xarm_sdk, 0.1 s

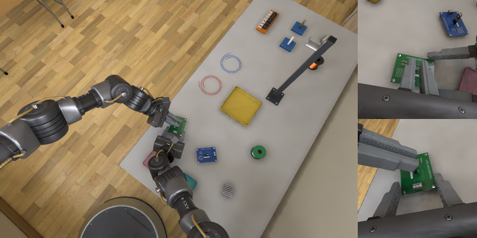R 643 65 820, 76 27 -59, 33 -94 0, 59. L 674 80 847, 24 -70 -67, -95 -32 0, 9. Camera 461 -78 1713, 25 18 -95, 59 -80 1
right.set_servo_cartesian([643.1, 64.5, 820.1, 180.0, -54.0, 19.2])
right.set_gripper_position(455)
left.set_servo_cartesian([674.2, 80.0, 847.5, 179.9, -48.1, -71.0])
left.set_gripper_position(70)

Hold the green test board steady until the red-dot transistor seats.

right.set_servo_cartesian([643.2, 64.7, 819.0, 180.3, -53.7, 19.0])
right.set_gripper_position(394)
left.set_servo_cartesian([674.3, 80.0, 841.7, 179.7, -47.7, -70.9])
left.set_gripper_position(0)
